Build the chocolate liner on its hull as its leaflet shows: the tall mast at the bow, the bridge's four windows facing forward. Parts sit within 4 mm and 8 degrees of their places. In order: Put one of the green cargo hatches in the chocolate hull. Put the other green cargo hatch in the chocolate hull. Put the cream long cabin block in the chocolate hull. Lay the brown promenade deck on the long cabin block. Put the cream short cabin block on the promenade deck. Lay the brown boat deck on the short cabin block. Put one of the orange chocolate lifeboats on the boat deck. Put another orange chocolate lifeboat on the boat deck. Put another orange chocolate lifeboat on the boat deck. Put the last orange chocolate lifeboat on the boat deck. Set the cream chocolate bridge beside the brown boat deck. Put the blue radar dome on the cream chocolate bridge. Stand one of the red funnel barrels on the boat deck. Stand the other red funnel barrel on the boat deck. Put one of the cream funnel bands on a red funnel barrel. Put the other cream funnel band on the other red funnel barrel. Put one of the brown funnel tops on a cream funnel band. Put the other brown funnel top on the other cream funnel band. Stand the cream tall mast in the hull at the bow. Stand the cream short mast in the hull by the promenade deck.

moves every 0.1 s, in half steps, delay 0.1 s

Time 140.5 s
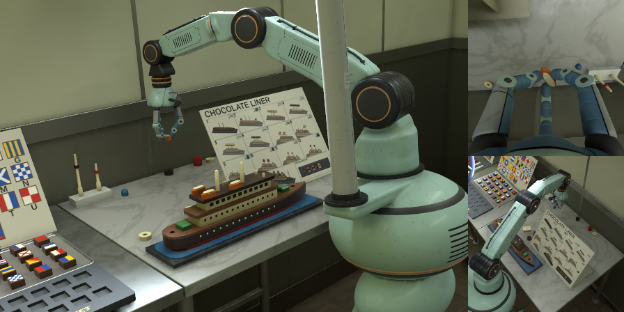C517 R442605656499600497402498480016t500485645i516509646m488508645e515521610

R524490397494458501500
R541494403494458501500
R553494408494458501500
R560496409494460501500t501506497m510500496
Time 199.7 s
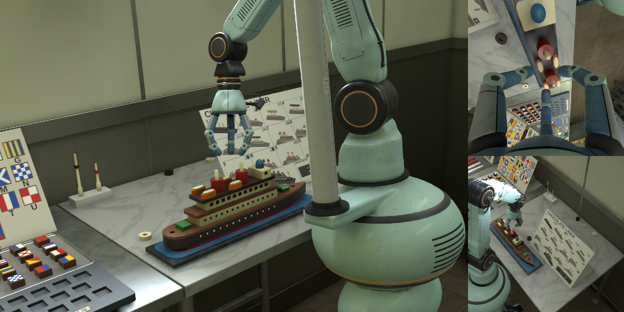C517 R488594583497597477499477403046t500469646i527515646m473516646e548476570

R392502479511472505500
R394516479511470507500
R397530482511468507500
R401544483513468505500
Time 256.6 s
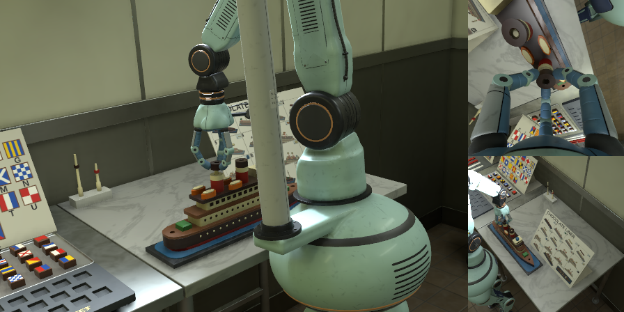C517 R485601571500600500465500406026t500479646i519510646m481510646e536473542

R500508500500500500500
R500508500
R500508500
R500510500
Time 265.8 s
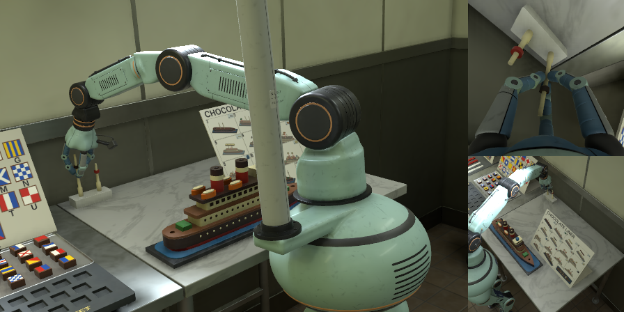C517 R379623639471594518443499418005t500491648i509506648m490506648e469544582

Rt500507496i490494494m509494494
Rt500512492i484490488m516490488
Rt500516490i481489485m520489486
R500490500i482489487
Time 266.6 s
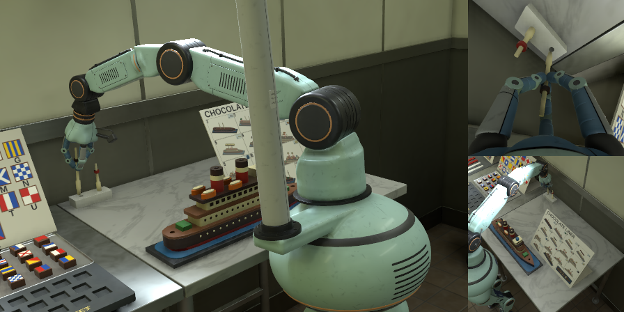C517 R380617639471594518442498419002t500492646i508505646m491505646e470540582

R573444476494520501500
R594456467491526502500
R601466462488532499500
R600476460486534497500
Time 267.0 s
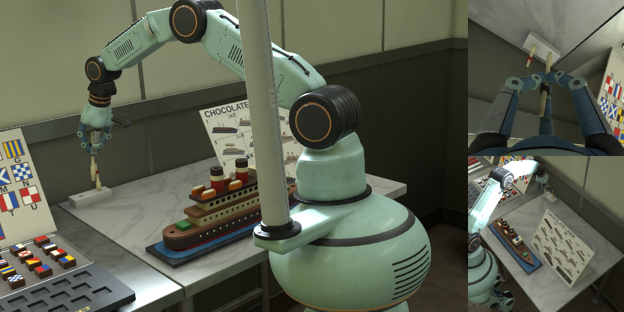C517 R397605634472594519429493430002t500492646i508505646m491505646e480516578

R598480459488536497500
R598484459488540497500
R598488459487542495500
R597490461487542495500
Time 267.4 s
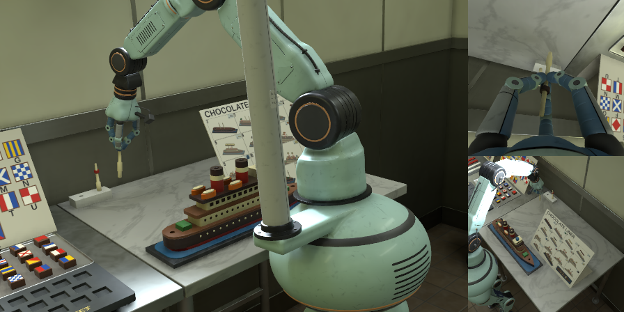C517 R418601625478596517412488454002t500492646i508505646m491505646e493498571

R599490466487544495500
R598492470489546495500
R597494472489546493500
R599496474489546493500
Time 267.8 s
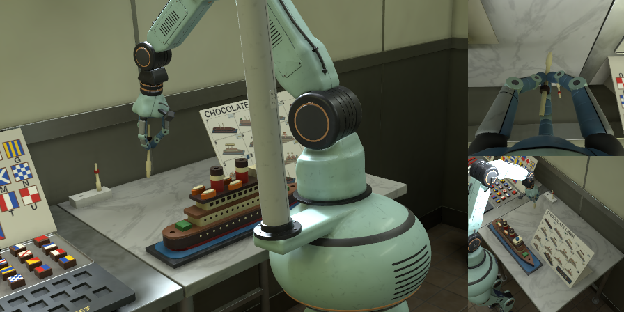C517 R441599617485598515402487487002t500492646i508505646m491505646e505488565

R598498478491546494500
R600498485494546492500
R601498489494546492500
R600500493496548493500
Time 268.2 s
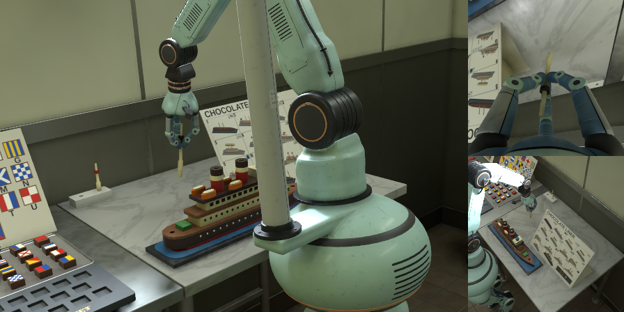C517 R463598612494599513403491522002t500492646i508505646m491505646e516481560

R600502495496546493500
R601504499497544493500
R604504502497544493500
R606506504497544493500
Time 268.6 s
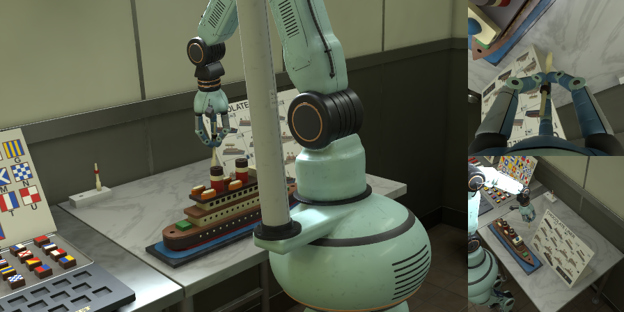C517 R489599611503599511418496558002t500492646i508505646m491505646e527477555

R605506506500542492500
R607508507502540492500
R609512507503538495500
R605516506503534497500
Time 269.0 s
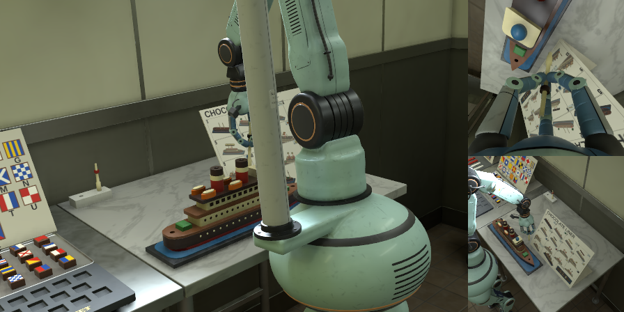C517 R513601612509599510440498580002t500492646i508505646m491505646e533475552

R600518503501530496500
R586522502501524496500
R568524500503516497500
R546524498502510499500
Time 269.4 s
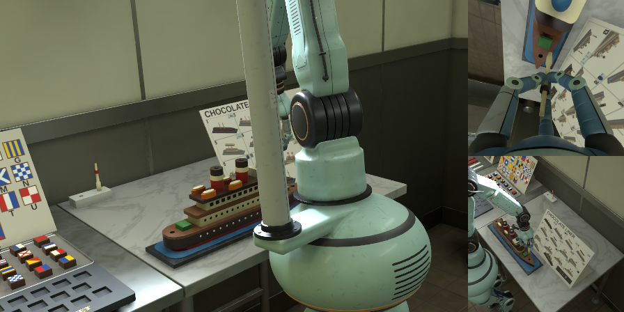C517 R530605612512599508454498589002t500492646i508505646m491505646e535475553

R523520499502506499500
R508514502500504498500
R502506500
hold
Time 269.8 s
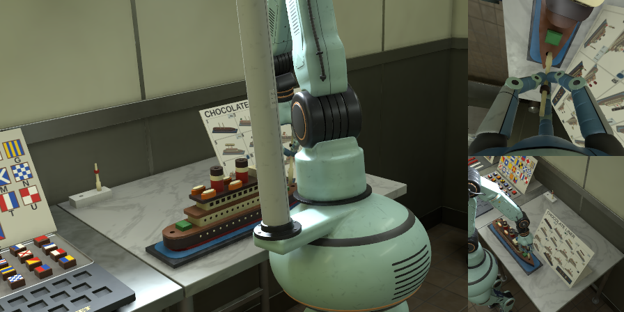C517 R535609612513599509458497591002t500492646i508505646m491505646e535476556

hold
hold
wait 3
R500500502
hold
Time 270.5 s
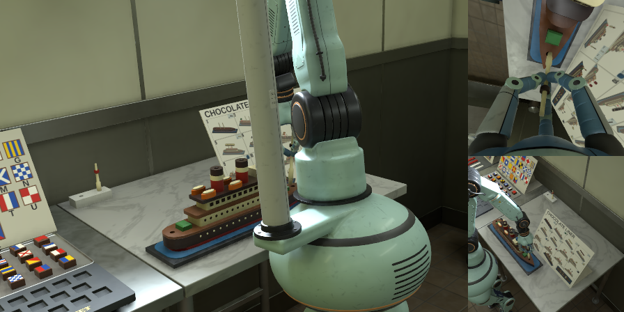C517 R535609612513599509458497591002t500492646i508505646m491505646e535476556

Ri483489488m517489488
hold
hold
R500500500500500498500
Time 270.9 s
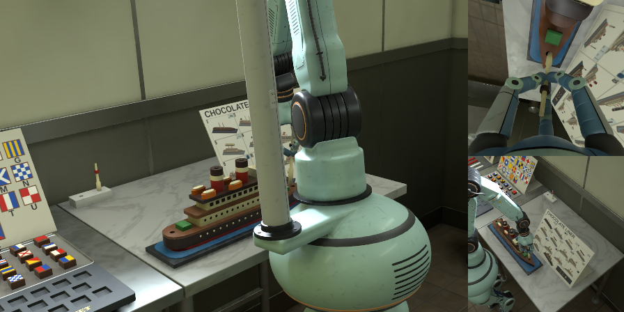C517 R535609612513599509458498591002t500492646i508505646m491505646e535476556

R500500500501500494500
R499502498502500490500
R497502497502500490500
R498500500502500492500
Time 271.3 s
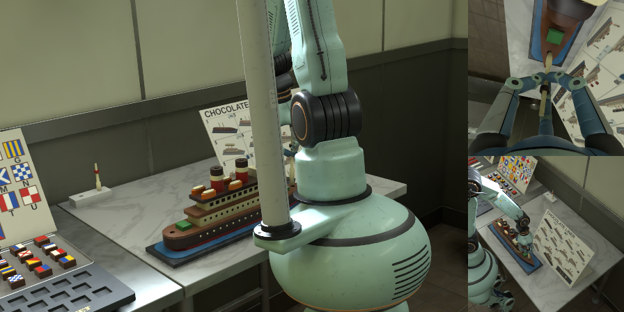C517 R535609612518598510458499591002t500492646i508505646m491505646e535476556

R500502500
R500504500502500499500
R498506500
R498508500500500500500
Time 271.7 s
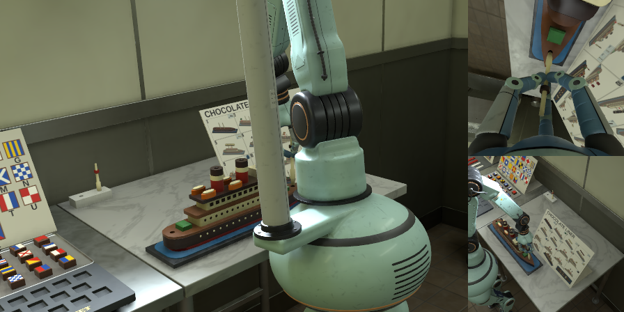C517 R535610612521597511458498591002t500492646i508505646m491505646e534476557

R500508500
R502512500
R500516500
R500516500
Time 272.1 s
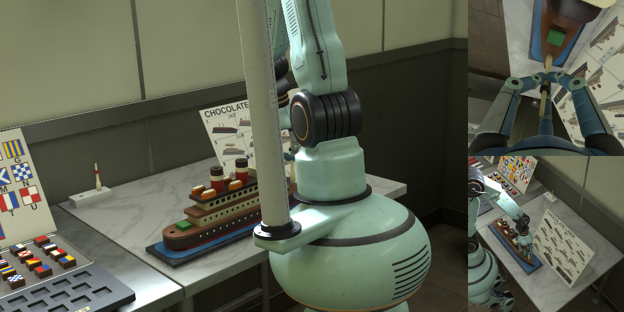C517 R535612612521597511458499591002t500492646i508505646m491505646e533477560

R500514500
R500510500
R500506500
hold
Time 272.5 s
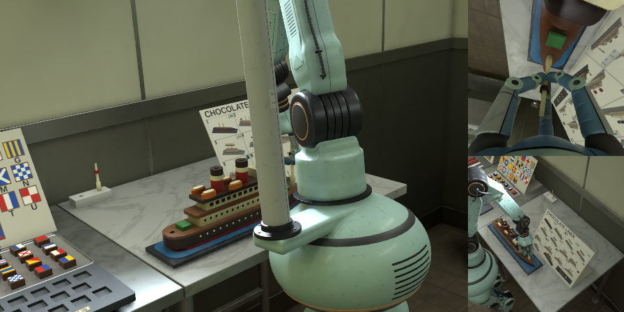C517 R535615612521597511458499591002t500492646i508505646m491505646e532478562

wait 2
Rt500507496i491494495m509494495
Rt500499500i499500500m501500500
Rt500498500i502501500m498501500
Rt500496500i504502500m497502500
Rt500489500i509505500m491505500
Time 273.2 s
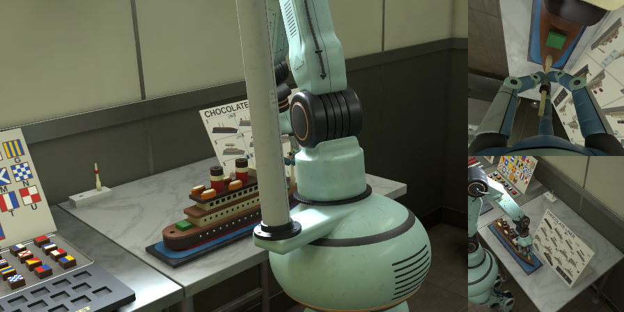C517 R535615612521597511458499591006t500490647i509505647m490506646e532478562

Rt500484500i513508500m487508500
Rt500489500i510506500m491505500
Ri505503500
hold
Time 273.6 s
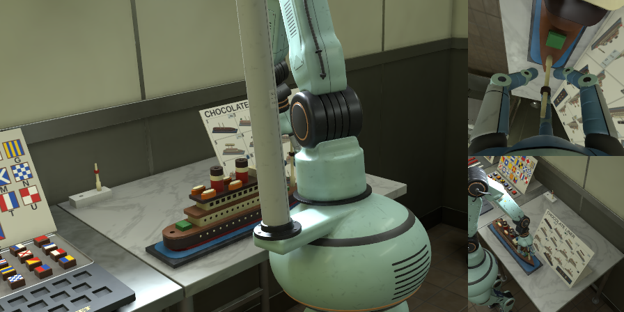C517 R535615612521597511458499591032t500476647i520512646m479512646e532478562

hold
R500492500
R500478500
R500460500
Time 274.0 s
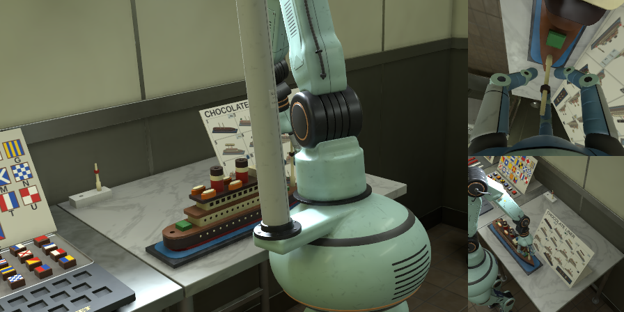C517 R535613612521597511458499591032t500476647i521512646m479512646e532478562

R500444500
R500436500
R500438498
R485456501
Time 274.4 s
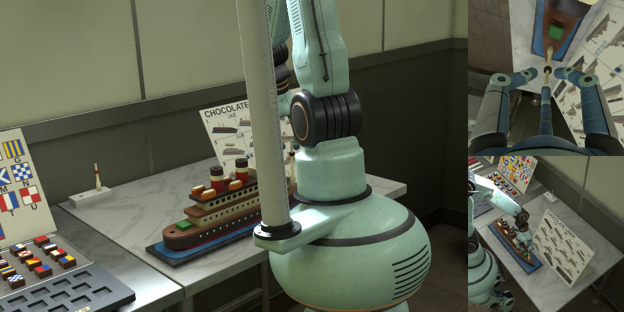C517 R535599612520597511458498591032t500476647i521512646m479512646e537474547

R461478507
R430494510500502502500
R403500510501504504500
R386502506503504507500
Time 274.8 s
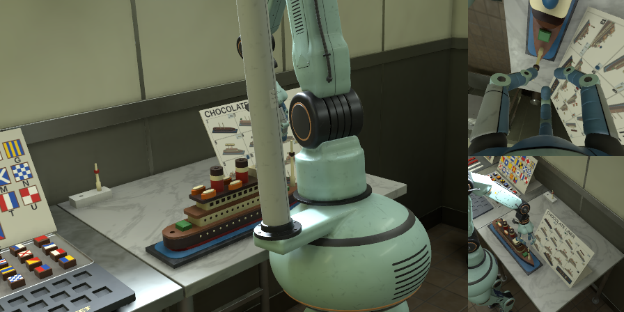C517 R523596613520597511459498591032t500476647i521512646m479512646e536474548

R376504502502504509500
R376504502501504513500
R374504503503506515500
R375506506504506517500
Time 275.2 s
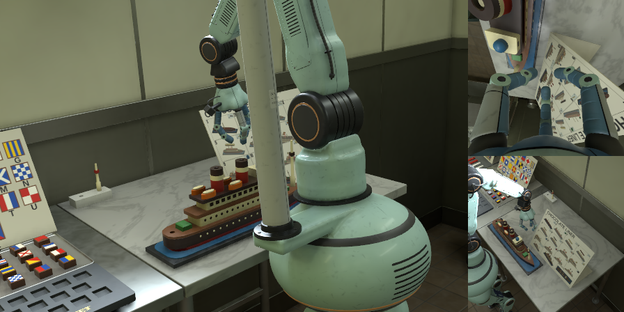C517 R493597614513598513463493593032t500476647i521512646m479512646e526477555

R374506509504506517500
R377506514504506519500
R376506520504506519500
R379508527504506519500
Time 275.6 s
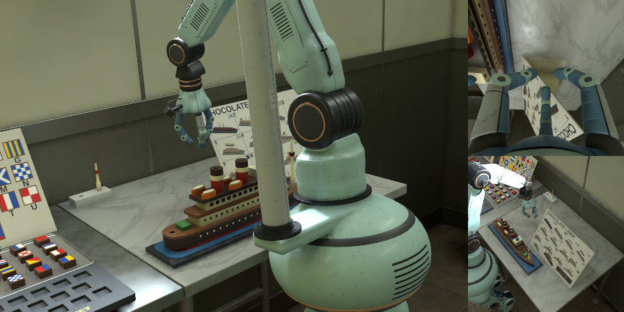C517 R465598617502599515469486594032t500476647i521512646m479512646e515482561

R381510534503506521500
R381510542503506521500
R384510549504506519500
R387512553504506519500
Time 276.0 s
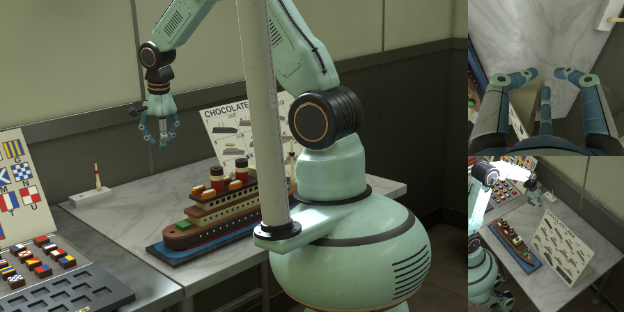C517 R442600624491598517475481595032t500476647i521512646m479512646e506488567

R388514556504504519500
R387516560502504517500
R389520560503506515500
R394524559503506513500
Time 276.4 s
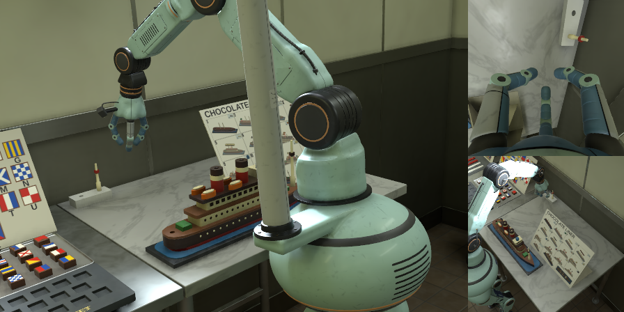C517 R414604637480596519482477596032t500476647i521512646m479512646e489506577

R396526556502504511500
R409532546502502509500
R426536534503502507500
R449534523
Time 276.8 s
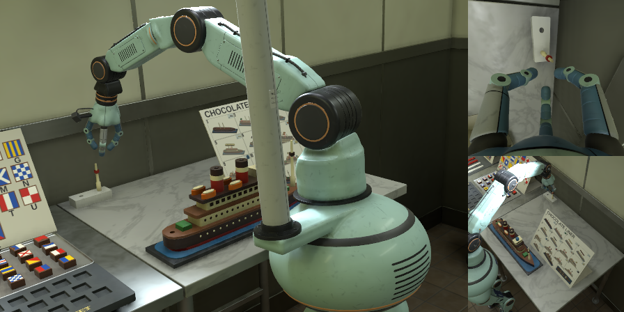C517 R396609646476595520485476596032t500476647i521512646m479512646e480522583

R474528512501502504500
R490518506
R497508503
hold
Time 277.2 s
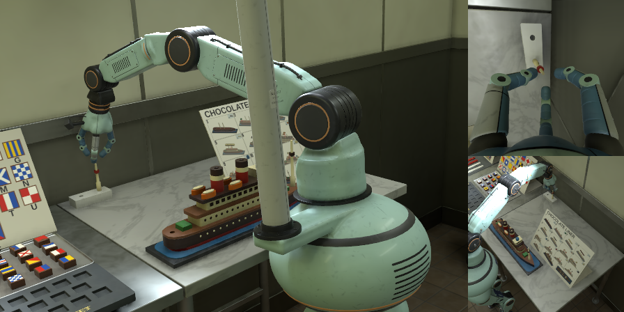C517 R391614648474594520487476596032t500476647i521512646m479512646e475533585

hold
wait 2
R500508500
R498516501502498500500
R498528501
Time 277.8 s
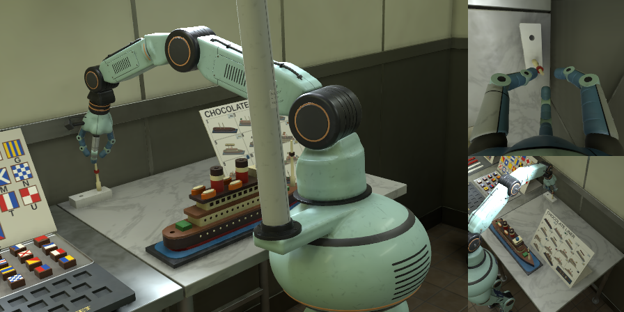C517 R391615649474594521487475596032t500476647i521512646m479512646e475534585

R498538500
R500550500
R500556502
R502556500
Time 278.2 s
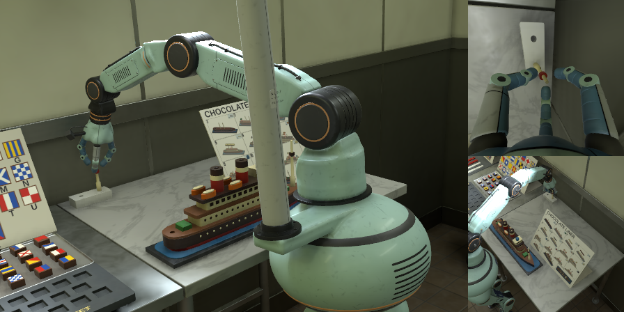C517 R390625649474594521486475596032t500476647i521512646m479512646e473539586

R500546500
R500538500
R500528500
R500518500
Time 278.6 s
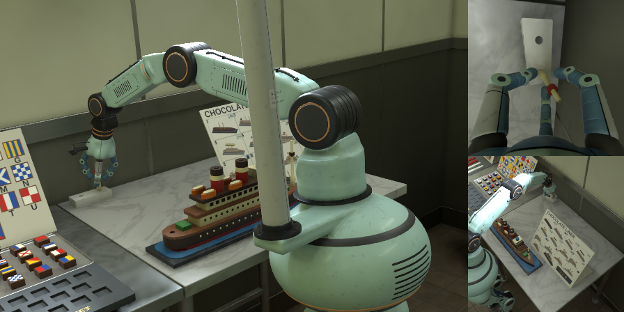C517 R390634649473594521486475596032t500476647i521512646m479512646e472543587

R500508500
R500504500
hold
hold
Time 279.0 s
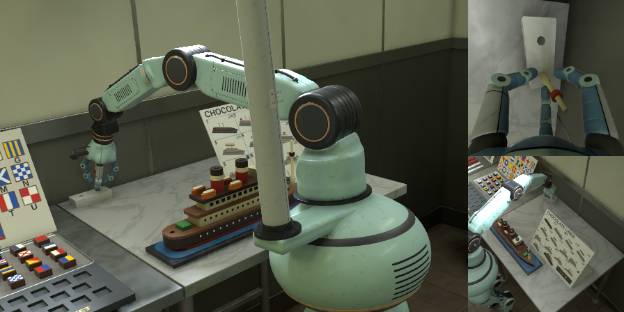C517 R390636649473594521486475596032t500476647i521512646m479512646e472545587

hold
R502502500
R502506500
R502506500
R502504500
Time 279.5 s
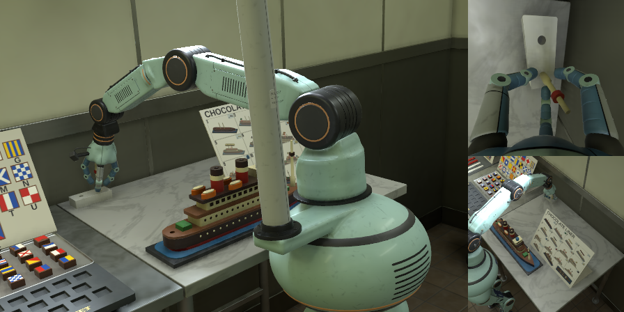C517 R391637649473594521486475596032t500476647i521512646m479512646e472545587

hold
hold
Rt500505500i496498500m504498500
hold
Rt500505500i496497500
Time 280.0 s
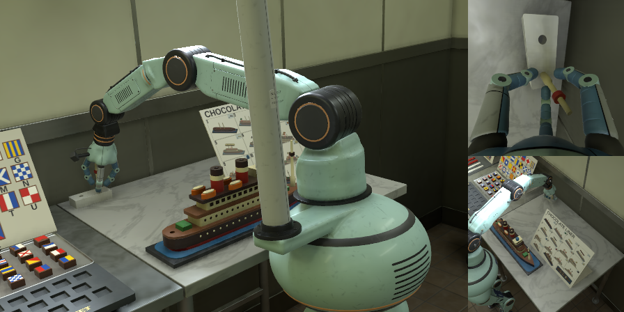C517 R391638649473594521486475596029t500478647i519511647m480511646e472545587

Rt500505500i496497500m504498500
Rt500505500i496497500m504498500
Rt500505500i496498500
Rt500505500i495498500m504498500
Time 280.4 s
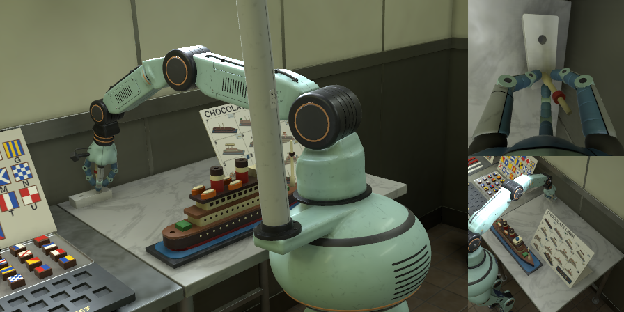C517 R391638649473594521486475596017t500484647i515508647m485509646e472545587

Rt500505500i495498500m504498500
Rt500505500i495497500m504498500
Rt500502499i497498498m503498499
Rt500506496i491494494m509495495
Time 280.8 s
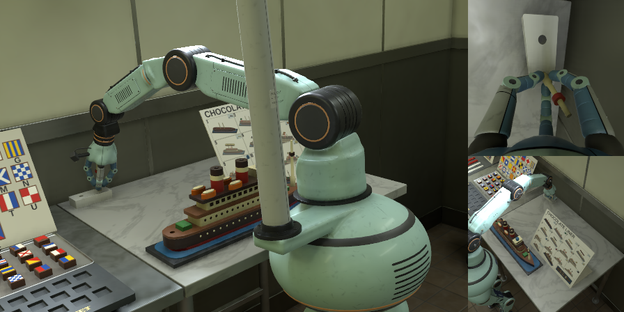C517 R391637649473594521486475596011t500488647i512507648m487508647e472545587

Rt500511493i485491489m515491490
R500498500t500513493i484491490m516491490
R500486500i485492491
R500472498
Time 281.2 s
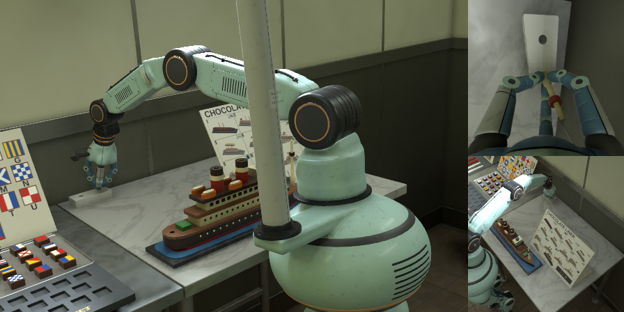C517 R391637649473594521486475596008t500489646i510505646m488507646e472545587

R504452493500496500500
R513438480500494498500t500511494
R531440454503488497500
R548448427501482494500
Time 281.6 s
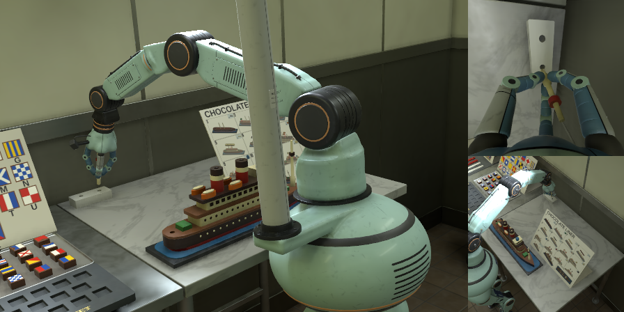C517 R394625644473594521481474594008t500489646i510506646m488507646e476530584

R559458413500478492500
R563470408500476492500
R563480406498474489500
R563484408498472489500
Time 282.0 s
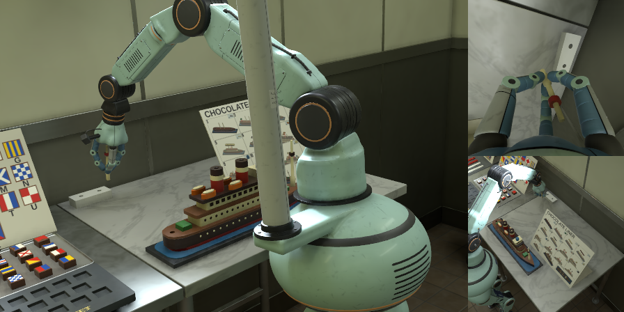C517 R407617624475595517463474589008t500489646i510506646m488507646e484508574

R563488408496470489500
R563490408496468489500
R563492408496466489500
R563496408494466490500i485493492m515490490
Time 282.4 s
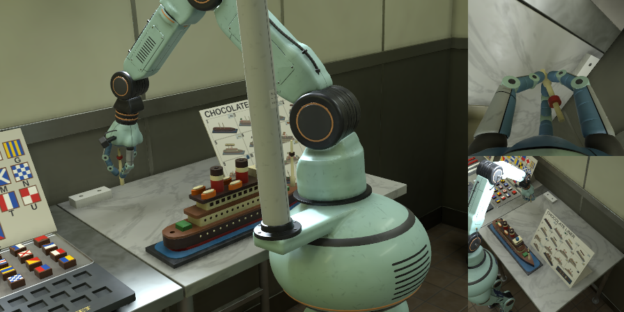C517 R420615606478597511443478579008t500489646i510505646m488507646e491498567

R563498406494466490500
R561500408496468493500
R561502408496468493500
R563504408496468493500
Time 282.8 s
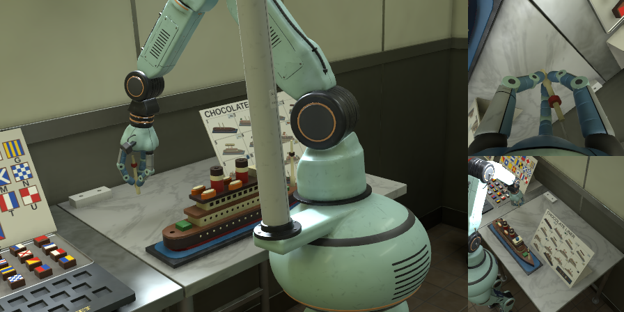C517 R435615582482598503422484561008t500489646i510506646m488507646e500488557

R563506408495470495500
R563510408495472495500
R560514409497476495500
R555516416497480497500
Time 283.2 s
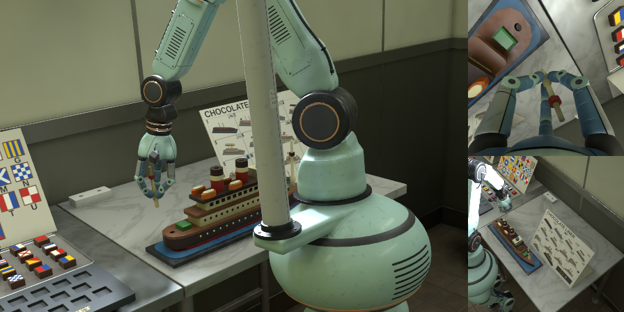C517 R449617562485599498411487543008t500489646i510506646m488507646e507482550

R545520431496484499500
R535522449498488500500
R522520468500492500500
R510518484
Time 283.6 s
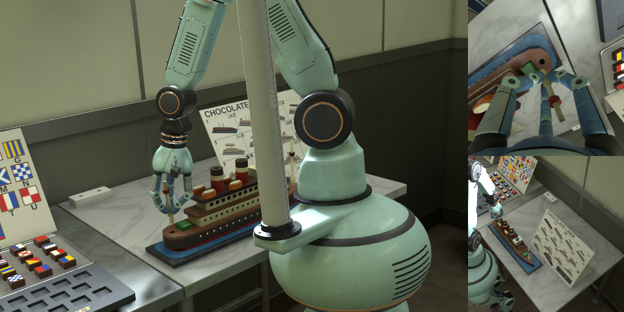C517 R457621550485599496407488535008t500489646i510506646m488507646e507482547

hold
hold
R500500500
hold
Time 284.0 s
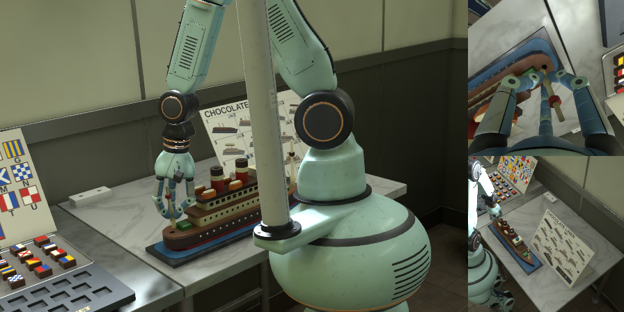C517 R458622549485599495407488534008t500489646i510506646m488507646e506482547

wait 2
R499500498
R499500498501500502500i486494492
R497502495501500504500
R497504495501500506500
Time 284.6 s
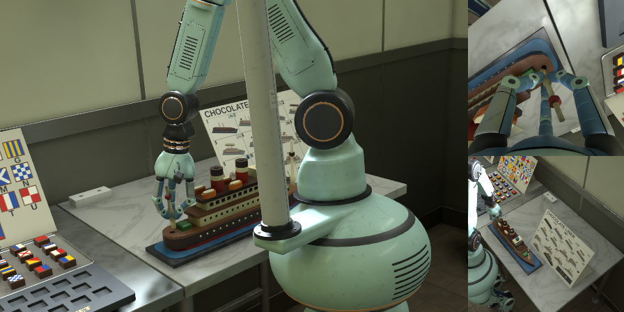C517 R458622549484599496407487534008t500489646i510506646m488507646e506482547

R497504495
R499504498501500502500
R499506498
R500508500
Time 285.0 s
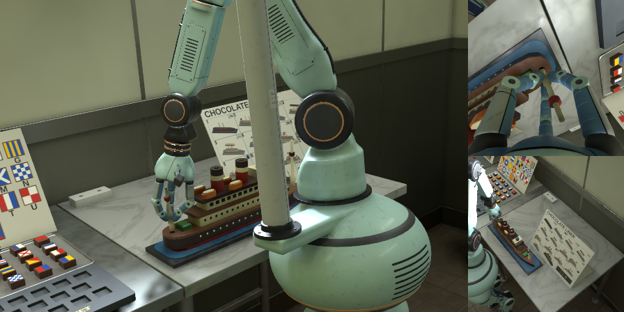C517 R457623548481598496407484534008t500489646i510506646m488507646e505482547

R500508500
R500508500
R500512500
R502516500
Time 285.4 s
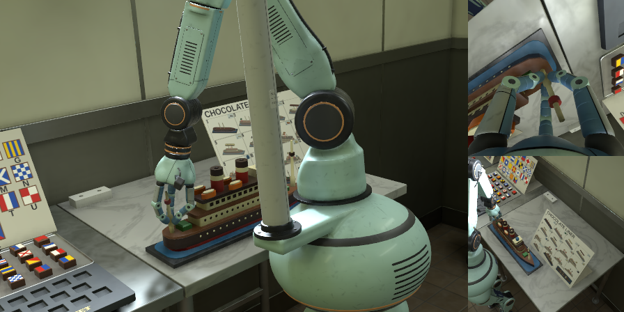C517 R457625548481598496407484534008t500489646i510506646m488507646e503483547

R500516500
R500514500
R500510500
R500506500
